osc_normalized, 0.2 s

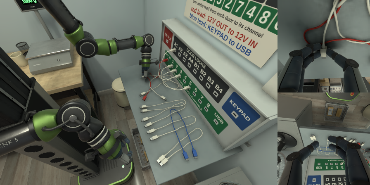R 249 -261 166, 36 8 -93, -21 98 0, 23, tips 0 -21 146, 12 20 147, -12 20 147. L 484 221 23, -7 7 -100, -27 -96 -5, 10, tips 0 14 144, 12 -15 146, -12 -13 146. Base. Camera 267 -428 657, 16 62 -76, 95 -30 -5

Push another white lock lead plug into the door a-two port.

[0.004, 0.000, -0.001, 0.000, 0.000, 0.000, 0.63, 0.000, 0.000, 0.000, 0.000, 0.000, 0.000, 0.000, 0.000, 0.000, 0.019, -0.012, 0.213, 0.032, -0.207, -0.034, 1.00, 0.000, 0.000, 0.000, 0.000, 0.000, 0.000, 0.000, 0.000, 0.000, 0.000, 0.000, 0.000]
